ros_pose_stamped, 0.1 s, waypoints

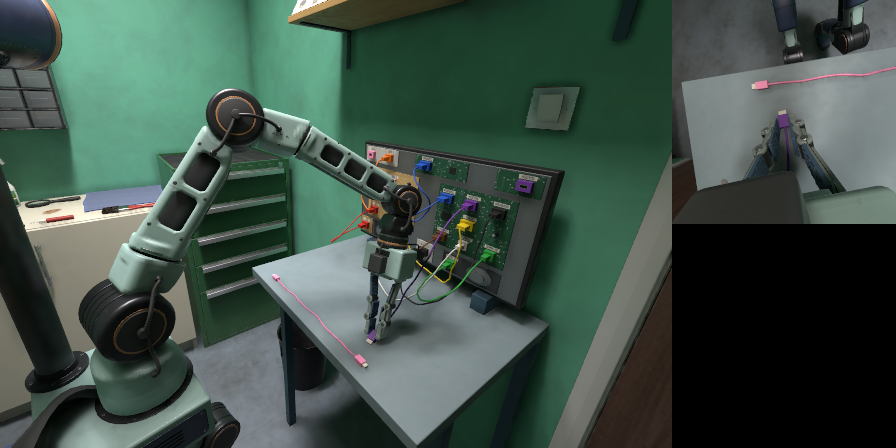R 433 -191 31, -29 -8 -95, -2 100 -8, 17. Base. Camera -14 -516 488, 65 67 -37, 72 -69 2
pose: {position: {x: 0.4328, y: -0.1914, z: 0.0310}, orientation: {x: 0.001, y: -0.988, z: 0.042, w: 0.146}}
gripper: {position: 0.0170}
base: {forward: 0.0000, left: 0.0000, turn_left: 0.000}

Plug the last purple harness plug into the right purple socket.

pose: {position: {x: 0.4259, y: -0.1986, z: 0.0610}, orientation: {x: 0.056, y: -0.986, z: 0.060, w: 0.143}}
gripper: {position: 0.0000}
base: {forward: 0.0005, left: -0.0001, turn_left: 0.000}
